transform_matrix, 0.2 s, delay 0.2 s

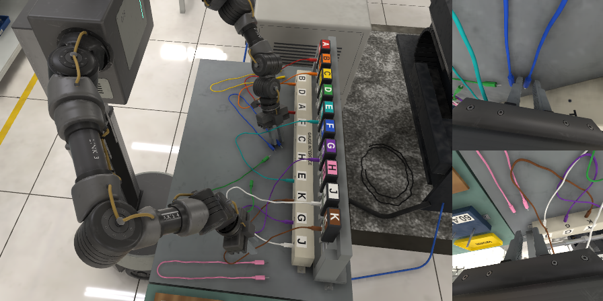R 507 -436 137, 50 0 -87, 0 100 0, 22. L 575 39 17, 29 -41 -87, 81 58 0, 22. Base. Camera 473 -879 1178, -6 59 -81, 99 11 1
right matrix: -0.868 0.003 0.497 0.507 0.002 1.000 -0.004 -0.436 -0.497 -0.003 -0.868 0.137; gripper: 0.022
left matrix: -0.501 0.815 0.291 0.575 0.707 0.580 -0.405 0.039 -0.499 0.003 -0.867 0.017; gripper: 0.022
base: 0.000 0.000 0.000

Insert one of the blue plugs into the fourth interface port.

right matrix: -0.868 0.004 0.497 0.507 0.002 1.000 -0.004 -0.435 -0.497 -0.003 -0.868 0.137
left matrix: -0.501 0.815 0.291 0.575 0.703 0.579 -0.412 0.039 -0.505 -0.002 -0.863 0.018; gripper: 0.003
base: 0.000 0.000 -0.001
